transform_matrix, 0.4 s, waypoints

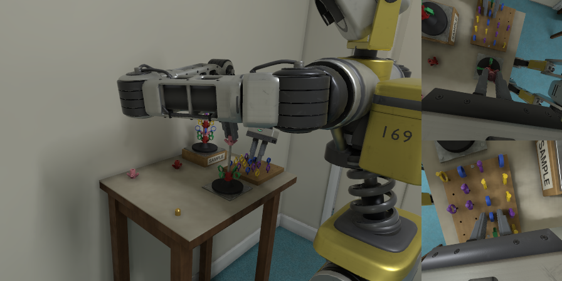R 442 -227 40, -2 34 -94, 100 6 0, 24. L 390 -18 185, 2 -34 -94, -100 -5 0, 17. Base. Camera -187 648 454, 67 -67 -31, -70 -72 5
right matrix: -0.054 0.998 -0.019 0.442 0.938 0.057 0.342 -0.227 0.342 0.001 -0.940 0.040; gripper: 0.024
left matrix: 0.052 -0.998 0.018 0.390 -0.938 -0.055 -0.341 -0.018 0.342 0.001 -0.940 0.185; gripper: 0.017
base: 0.000 0.000 0.000

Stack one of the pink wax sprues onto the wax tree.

right matrix: -0.059 0.998 -0.017 0.442 0.939 0.062 0.338 -0.227 0.338 0.004 -0.941 0.040
left matrix: 0.060 -0.998 0.022 0.390 -0.937 -0.064 -0.344 -0.018 0.344 0.000 -0.939 0.115; gripper: 0.014
